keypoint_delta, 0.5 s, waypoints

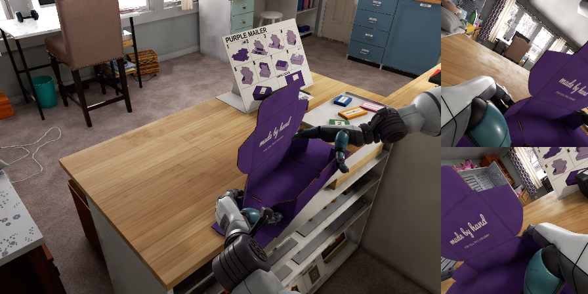R 273 605 821, -66 40 -63, -68 3 73, 119, tips 21 -38 135, 30 152 137, 6 155 137. L 89 615 628, 60 44 67, 75 -2 -66, 99, tips 21 2 153, 30 -118 155, 6 -116 154. Base. Camera 652, 0 57 82, 100 0 0

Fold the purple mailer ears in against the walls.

R500501501501499500499499499t500501500i500500501m500499499 L493499511489502501523501484t500490500i500510500m500510500 B500500500
